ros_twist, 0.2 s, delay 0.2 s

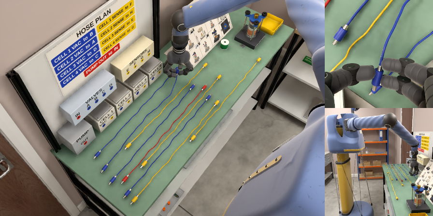R 798 -351 50, 1 0 -100, 70 71 1, 7, tips 0 -17 158, 15 13 160, -15 13 160. Base. Camera 115 464 1319, 39 -40 -83, -72 -70 0

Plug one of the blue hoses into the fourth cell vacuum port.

twist: {linear: {x: -0.021, y: 0.097, z: 0.020}, angular: {x: 0.01, y: -0.02, z: 1.15}}
gripper: {position: 0.000}
thumb: {thumb_x: 0.000, thumb_y: 0.000, thumb_z: 0.000}
index: {index_x: 0.000, index_y: 0.000, index_z: 0.000}
middle: {middle_x: 0.000, middle_y: 0.000, middle_z: 0.000}
cmd_vel: {linear: {x: 0.000, y: 0.000}, angular: {z: 0.00}}
